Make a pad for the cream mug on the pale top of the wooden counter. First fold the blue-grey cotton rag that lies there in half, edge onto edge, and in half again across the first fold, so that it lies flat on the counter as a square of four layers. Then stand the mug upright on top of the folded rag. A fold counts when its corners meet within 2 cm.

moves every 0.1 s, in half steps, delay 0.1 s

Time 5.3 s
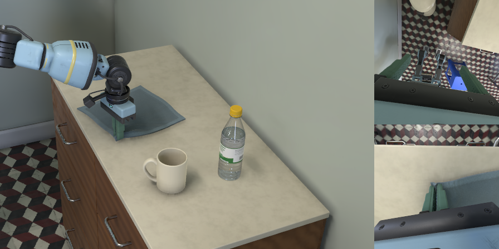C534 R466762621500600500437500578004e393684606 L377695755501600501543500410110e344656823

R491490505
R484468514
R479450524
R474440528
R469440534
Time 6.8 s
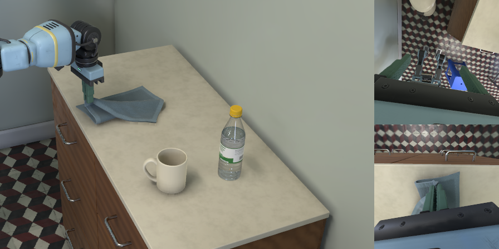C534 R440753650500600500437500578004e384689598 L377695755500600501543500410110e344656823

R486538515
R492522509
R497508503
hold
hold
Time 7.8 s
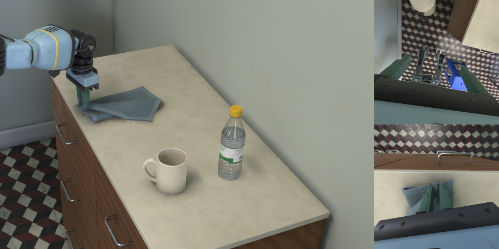C534 R436759655500600500437500578015e386687599 L377695755500600501543500410110e344656823

hold
hold
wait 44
R498500501500500500506
R492498509
R487498517500500500508
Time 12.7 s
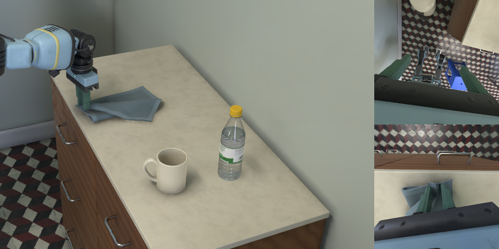C534 R436759656500600500437500578021e386686599 L377695755500600501543500410110e344656823

R482498523
R479498524501500502506
R479498524
R479494526500500500503
R482486523
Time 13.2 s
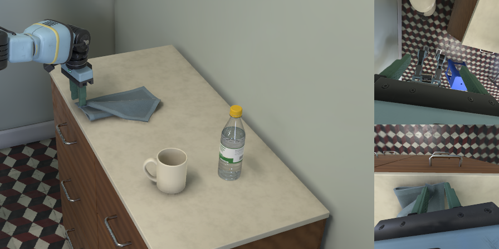C534 R431758662500600500437500578038e387683601 L377695755500600501543500410110e344656823

R485476518
R494464508
R508454499500502500500
R535460490500512500500
R561470481500522500497
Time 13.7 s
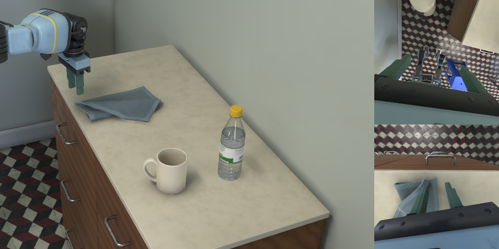C534 R432749664500600500440500580038e387678603 L377695755501600501543500410110e344656823

R581484477500528500500
R590492473500530500500
R594494472500530500500
R594496472500532500500
R595496474500532500500
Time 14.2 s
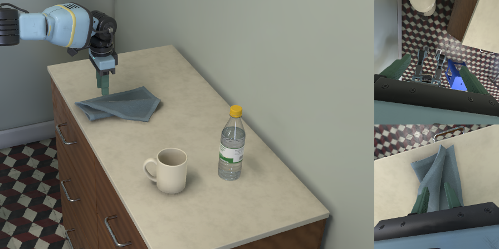C534 R456746657499600500465500594035e396671613 L377695755501600501543500410110e344656823

R595496474499532498500
R594502472499532498500
R592512473499532498500
R583522476499530498500
R571530478500526500500
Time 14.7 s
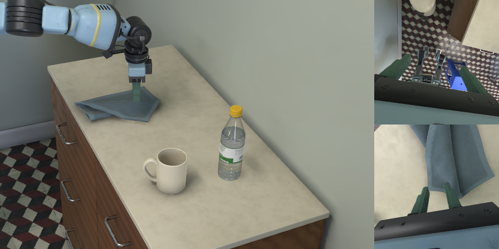C534 R479747650500600500492500600035e406672626 L377695755501600501543500410110e344656823

R553528482500520500500
R534520488499512498500
R515510495499506498500
hold
hold
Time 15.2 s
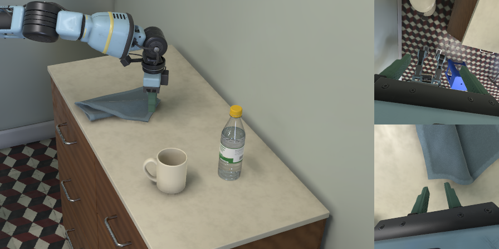C534 R489752647500600500505500600035e415680637 L377695755501600501543500410110e344656823

hold
hold
R501500497
hold
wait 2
R492512501500508500500
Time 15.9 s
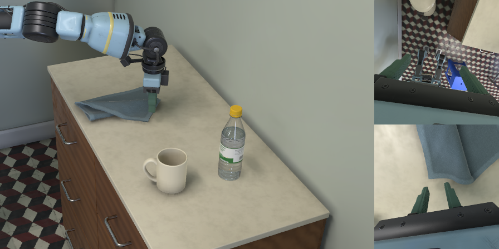C534 R489752647500600500505500600035e414680637 L377695755500600501543500410110e344656823

R484522503500516500500
R480528505500520500500
R481530506500518500500
R487530505500512500500
R490526501
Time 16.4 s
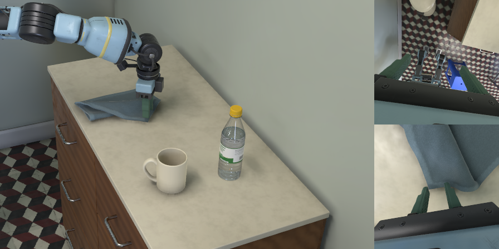C534 R485759648500600500520500598035e413680634 L377695755500600501543500410110e344656823

R496520501
R500512500500500500490
R501506504
R500506506500500500490
R501506508500498500490
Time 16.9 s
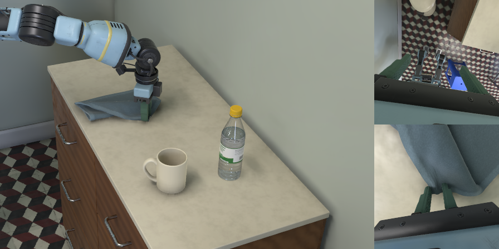C534 R484762648500600500521500598021e413681634 L377695755501600501543500410110e344656823

R503504508500498500490
R503504508501500502493
R501506508501500502494
R501506510500500500500
R501504510
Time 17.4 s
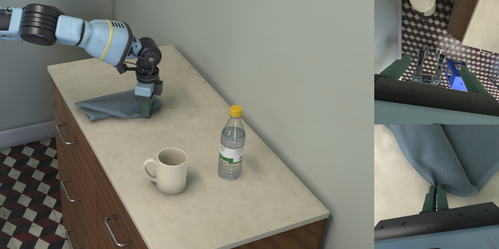C534 R485762651500600500520500598004e414681635 L377695755501600501543500410110e344656823

hold
hold
R500506500500500500490
hold
R499502503500498500500
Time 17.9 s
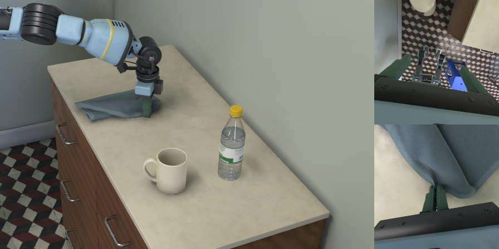C534 R485762651500600500520500598004e414681635 L377695755501600501543500410110e344656823

R491484511500488500500
R482462523500476500500
R477446533500470500500
R475440538501466502500
R478440546501460502500
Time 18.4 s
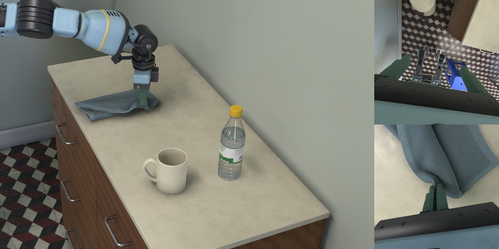C534 R481753657501600500503500600004e412676633 L377695755500600501543500410110e344656823

R482444553500458500500
R487468561498456501500
R493496566498454501500
R499528564500456500500
R502546556502462499500
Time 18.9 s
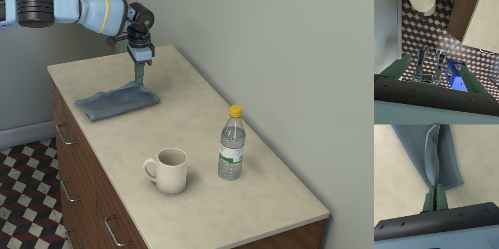C534 R478746674500600499459501591004e412671639 L377695755500600501543500410110e344656823

R501552546502478499500
R502550535500492500500
R503542527
R505534521
R504520511
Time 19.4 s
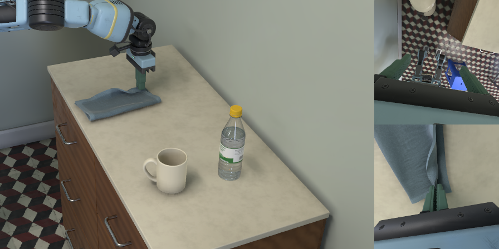C534 R478759684500600500450500586004e417677647 L377695755501600501543500410110e344656823

hold
hold
hold
hold
R504500494
R507498489500500500511
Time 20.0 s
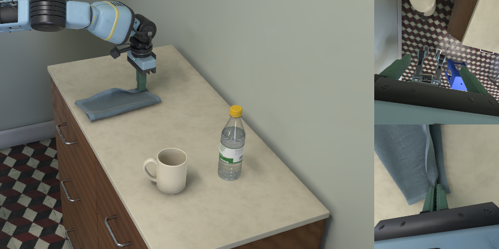C534 R479759684500600500450500586004e417677647 L377695755501600501543500410110e344656823

hold
hold
hold
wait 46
R498500501500500500507
R494500508
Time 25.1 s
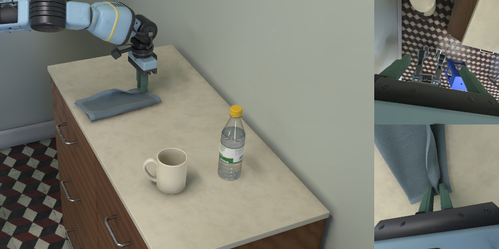C534 R479759683500600500450500586015e417677647 L377695755500600501543500410110e344656823

R489498518500500500514
R486498526
R484498529500500500506
R484498529e500502500
R484494529500500500503e501508496
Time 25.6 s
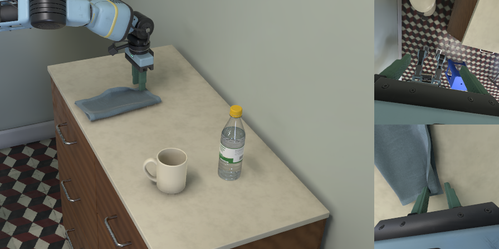C534 R476759690500600500450500586035e417676648 L377695755500600501543500410110e344656823

R485488524
R488476521
R497460510
R501452497500496500500
R505462490500480500500
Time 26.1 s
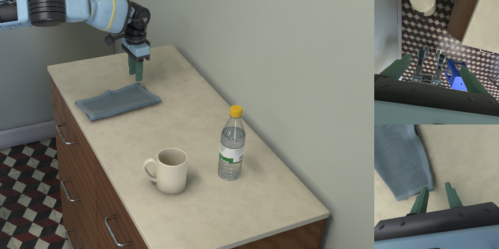C534 R474751693500600500449501586038e416673647 L377695755500600501543500410110e344656823

R506480487501462502500
R507490485500450500500
R509494484500444500500
R509494484500442500500
R509496482500442500497
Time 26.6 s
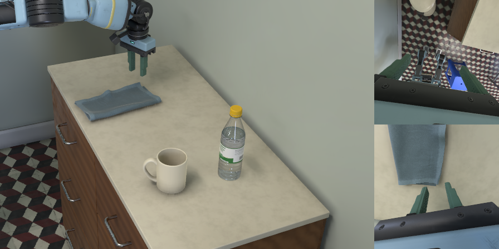C534 R476747689500600500416500554038e415674645 L377695755500600501543500410110e344656823

R511498482500442500500
R511500482500444500497
R509502482499444498500
R511502482499442498497
R511504482500442500500
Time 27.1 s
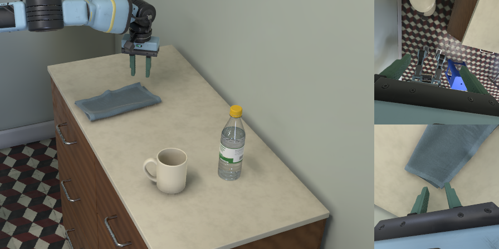C534 R478747684500600500400500502035e415677642 L377695755501600501543500410110e344656823

R509506482500444500500
R507508485500446500500
R508508487499450498500
R505508490499462498500
R504506492500476500500
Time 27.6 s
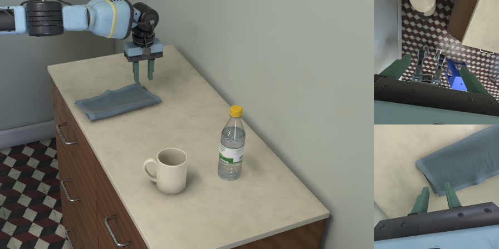C534 R480749680500600500409500459035e416679641 L377695755500600501543500410110e344656823

R503502497500488500500
R500500500
hold
hold
hold
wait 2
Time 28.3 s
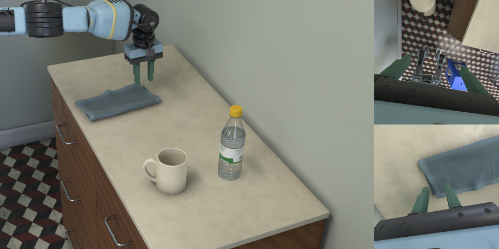C534 R481749680500600500413500452035e416680640 L377695755500600501543500410110e344656823

R501500502
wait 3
R501512497500494500500
R503526497500488500500
R505536496500486500500
R505538496500486500500
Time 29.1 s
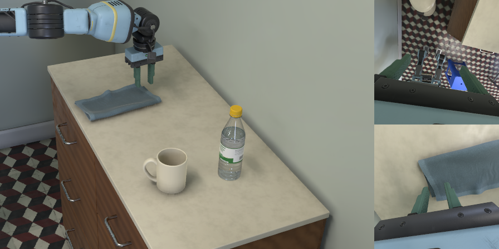C534 R481753680500600500415500447035e416681641 L377695755501600501543500410110e344656823

R503536497500490500500
R501532497
R502524499
R500518500500500500492
R497510499
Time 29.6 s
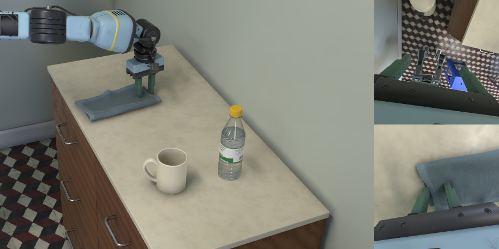C534 R482761679500600500419500442035e417686642 L377695755501600501543500410110e344656823

R496506495500500500490
R496506493500502500490
R494506494500502500490
R494506494500500500491
R494506494500500500493
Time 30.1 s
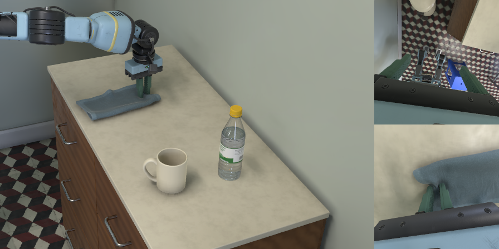C534 R481761678500600500419501442011e417686640 L377695755501600501543500410110e344656823

R492506494498500501495
R492506494499500503495
hold
hold
hold
R486488490
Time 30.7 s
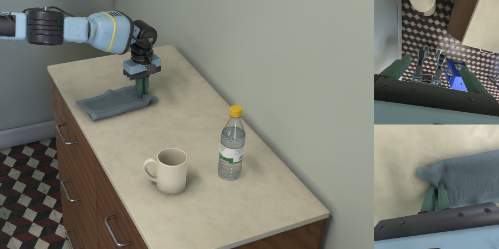C534 R480761678500600500419500442008e416685639 L377695755501600500543500410110e344656823

R475468481
R467452478
R460448476
R452450472
R444454466
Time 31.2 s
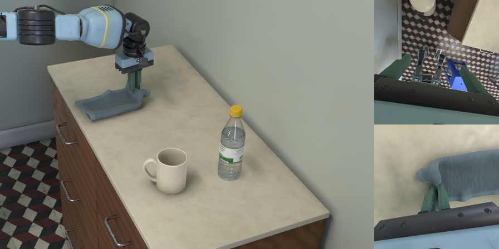C534 R471751672500600500419500442008e409679626 L377695755500600500543500410110e344656823

R436468463
R433488459
R436510461
R441526463
R452538470
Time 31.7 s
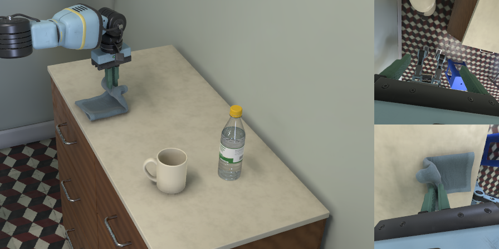C534 R456746663500600500419500442008e399681612 L377695755500600500543500410110e344656823

R462540477
R473536484500500500500
R483530489
R491518492
hold
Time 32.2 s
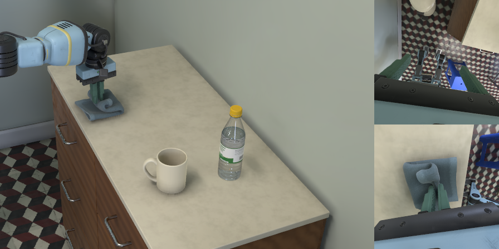C534 R446757657500600500419500442008e391689603 L377695755500600501543500410110e344656823

hold
hold
R500500500500500500506
hold
hold
hold
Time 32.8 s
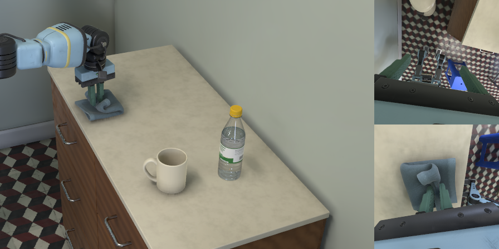C534 R446757657500600500419500442014e391689603 L377695755501600501543500410110e344656823

R495498498500500500511
R487496492
R476496485500500500510
R470496481
R468494479500500500511
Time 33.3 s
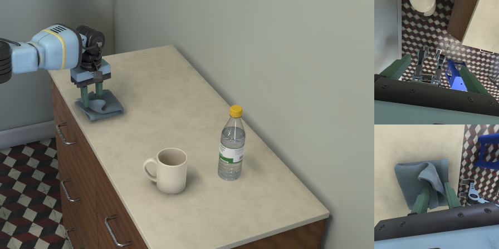C534 R441756654500600500419500442035e387693599 L377695755500600501543500410110e344656823

R465492478
R468488479498500501504
R473482482
R482470489
R492458496
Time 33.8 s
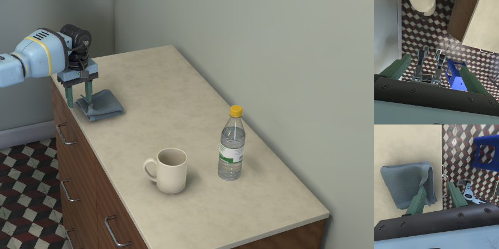C534 R433751649500600500419500442050e379701594 L377695755500600501543500410110e344656823

R497456499
R500458500
R500468500
R500478500
R500488500
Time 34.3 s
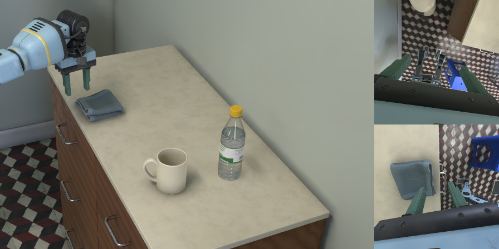C534 R433742649500600500419500442050e380700595 L377695755500600501543500410110e344656823

hold
hold
hold
R518510496500500500493
R537522491500500500482
R552530486
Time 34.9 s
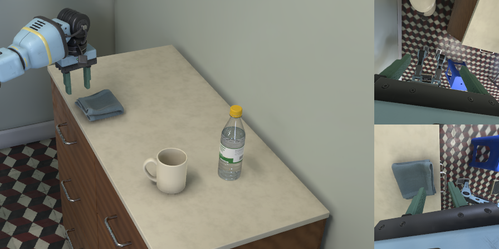C534 R436742648500600500419500442042e382697596 L377695755501600501543500410110e344656823

R556534485502500499493
R545536489
R532538493
R518540496
R506540498
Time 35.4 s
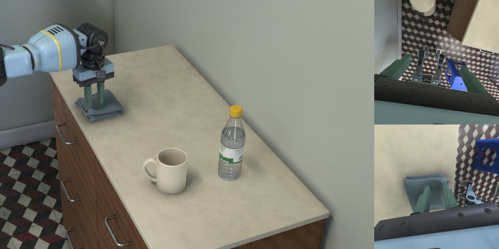C534 R447752645500600500419500442027e386693599 L377695755501600501543500410110e344656823

R502536499
R501530502
R500516500
hold
R500502500
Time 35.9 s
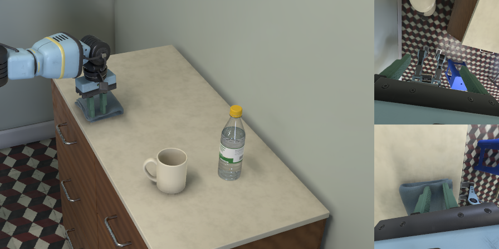C534 R448759645500600500419500442027e387694599 L377695755501600501543500410110e344656823

hold
R500498500
R500478500
R501456497498500501503
R506446487497498497500
R514444474494496494513
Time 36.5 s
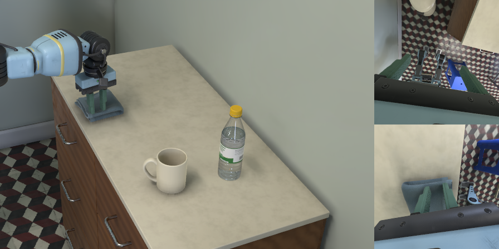C534 R448754645500600500419500442030e386693599 L377695755500600501543500410110e344656823

R531456447487494486500
R544468426480490477513
R551476413476488472500
R554478410474488473513
R556478409474486473500
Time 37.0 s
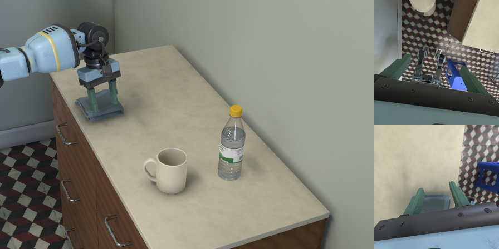C534 R458743627519597484425504435063e382698596 L377695755500600500543500410110e344656823

R556478409474486473513
R554476410473488471500e482524489
R554476410475488470513e481518488
R554476410476486472500
R554476410474486473513
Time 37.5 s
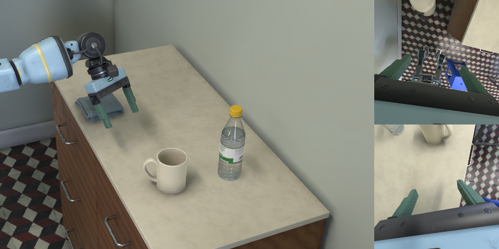C534 R473736602545583467435506425094e376703593 L377695755501600500543500410110e344656823

R557474413473486471500
R558482417473486471503
R558500429475488470500
R555518445478488474500
R545524465483490481500
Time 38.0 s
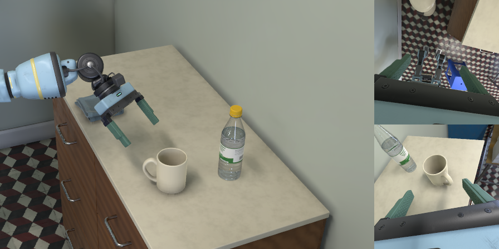C534 R488733580568559457445502416110e375706592 L377695755501600500543500410110e344656823

R530520483489494487500
R515512495493496492500
hold
hold
hold
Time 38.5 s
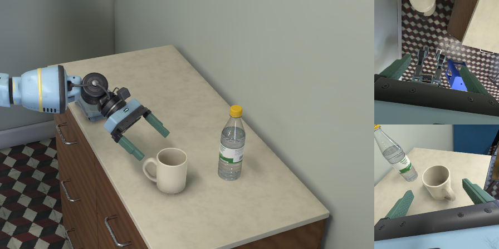C534 R494737576575550456449500414110e376705593 L377695755501600501543500410110e344656823

R514512493503500503500
R526524485504500507500
R533530480505500509500
R535534479506500511500
R537532479506500511500
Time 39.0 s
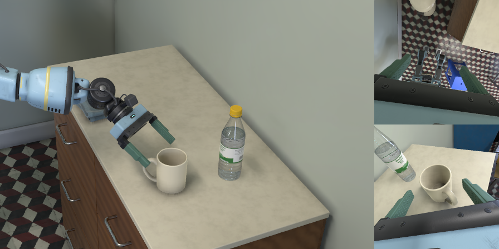C534 R499742573572555458449500414110e386696598 L377695755501600501543500410110e344656823

R535530479505500509500
R528524484504500507500
R520516489504500505500
R511508494
hold
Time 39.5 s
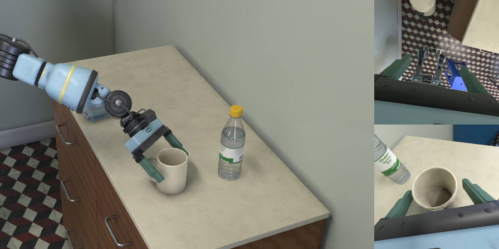C534 R507748568568561460449500414110e398693609 L377695755501600501543500410110e344656823

hold
R498498501500500500460
R498500501500502500460
R500500500500500500460
R501500502501500502473
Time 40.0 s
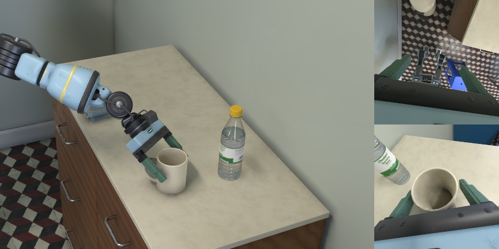C534 R507748568568561460449500414090e398693609 L377695755501600501543500410110e344656823

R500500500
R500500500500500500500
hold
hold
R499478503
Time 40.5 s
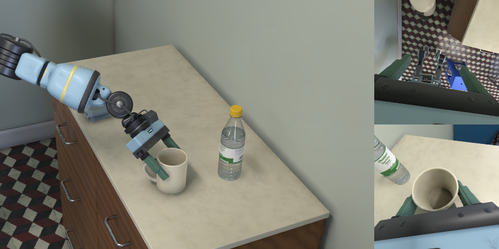C534 R507748568568562460449500414078e398693609 L377695755500600501543500410110e344656823

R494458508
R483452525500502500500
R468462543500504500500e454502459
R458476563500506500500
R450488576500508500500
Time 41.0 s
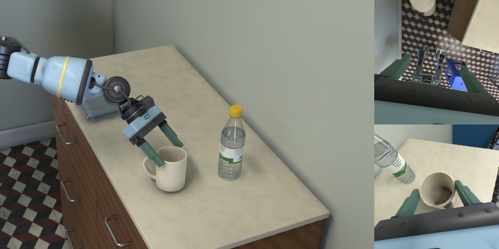C534 R502739575567562458447500415080e388692600 L377695755500600501543500410110e344656823

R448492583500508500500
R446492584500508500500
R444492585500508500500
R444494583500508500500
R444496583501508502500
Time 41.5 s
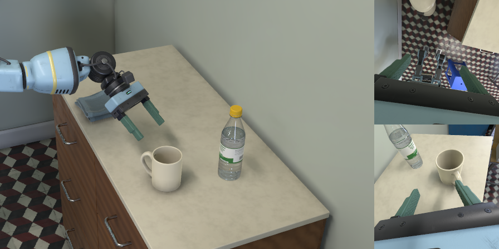C534 R488736598564561453441500419069e381700595 L377695755500600501543500410110e344656823

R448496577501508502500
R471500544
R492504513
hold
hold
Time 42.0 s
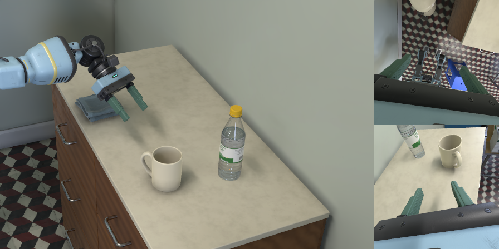C534 R479735610562561450437500422063e381700595 L377695755500600501543500410110e344656823

hold
R511496475500504500520
R522494448500506500540
R532496428500510500540
R538498413500512500529
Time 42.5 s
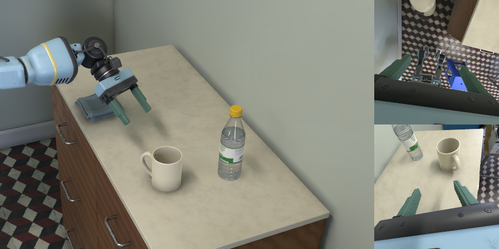C534 R482735605560561449436500424081e381699595 L377695755501600501543500410110e344656823

R540502412500512500500
R535506418500510500500
R527506438500508500500
R517506458500506500500
R510502480
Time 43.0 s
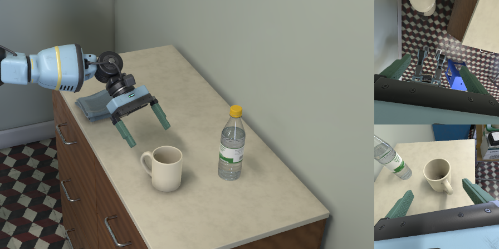C534 R491735583555562443428500431110e386692599 L377695755501600501543500410110e344656823

hold
R500500500
hold
R502502499
R511514490
R522526478
